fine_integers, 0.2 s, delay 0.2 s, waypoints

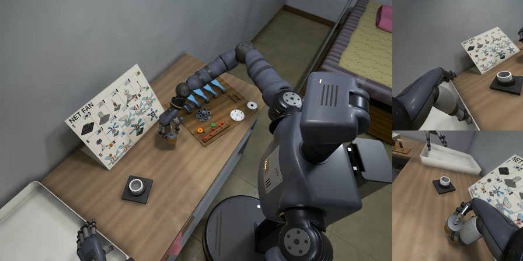R 502 -272 119, -18 25 -95, 82 58 -1, 38, tips 15 19 124, 24 73 126, 5 71 125, -10 42 56, -22 41 51. L 668 212 151, 16 -54 -82, -67 55 -50, 96, tips 15 12 123, 21 -106 124, 4 -106 125, -12 -107 122, -28 -104 102. Base. Camera 358 361 1088, 2 -57 -82, -99 -11 5
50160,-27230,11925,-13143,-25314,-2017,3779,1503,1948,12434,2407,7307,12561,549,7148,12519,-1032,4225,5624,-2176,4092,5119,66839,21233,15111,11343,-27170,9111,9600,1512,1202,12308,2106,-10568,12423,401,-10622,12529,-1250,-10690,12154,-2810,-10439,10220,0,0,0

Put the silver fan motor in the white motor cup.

52549,-22469,12697,-11892,-25852,-1831,2303,1807,5080,11479,2230,5636,12180,527,5629,12005,-1005,4208,5622,-2101,4011,5202,66861,21279,15087,11539,-27161,8980,9600,1512,1201,12308,2106,-10567,12423,401,-10621,12529,-1250,-10689,12154,-2810,-10439,10220,1,0,0
